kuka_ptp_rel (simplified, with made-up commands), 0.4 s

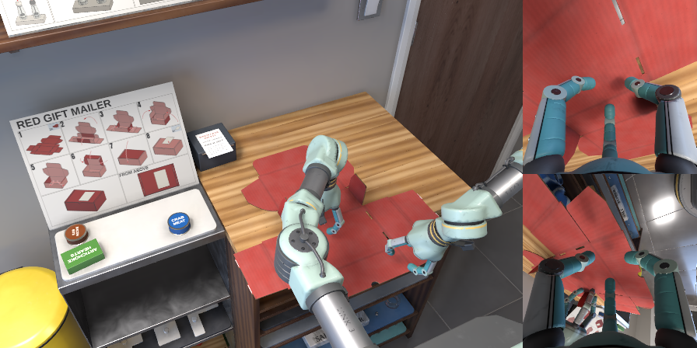R joints 113 29 -112 132 -132 84 140, 447 -92 59, 40 6 -91, -50 85 -16, 50, tips 0 -33 147, 28 17 146, -28 17 147. L joints 94 5 -92 51 -122 111 100, 626 43 41, 0 0 -100, 0 100 0, 50, tips 0 33 147, 28 -17 147, -28 -17 147. Torso joints 288. Base. Camera -40 496 981, 66 -29 -69, -41 -91 -1

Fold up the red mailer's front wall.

R: PTP_REL {A1 -0.07, A2 -1.52, A3 -0.13, A4 0.81, A5 -1.25, A6 1.35, A7 1.09}
R: GRIP(50.0)
L: PTP_REL {A1 0.00, A2 -0.05, A3 -0.02, A4 -0.05, A5 0.01, A6 0.00, A7 -0.01}
L: GRIP(50.3)
